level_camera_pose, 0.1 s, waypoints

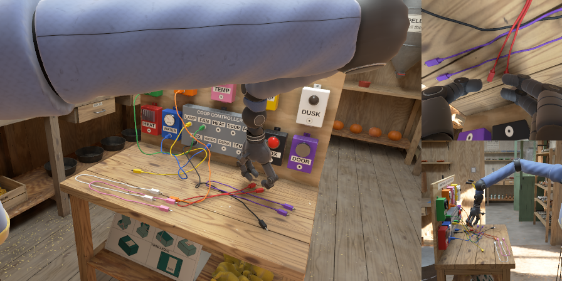R 209 495 879, 21 96 17, -59 -1 81, 34, tips 0 -29 159, 15 28 160, -15 28 160. Base. Camera 542, 3 37 93, 100 -8 0
R552624470521596517441499581034t500500500i500500500m500500500 B500500500

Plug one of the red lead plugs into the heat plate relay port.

R553627469522596517442499581034t500499500m500501500
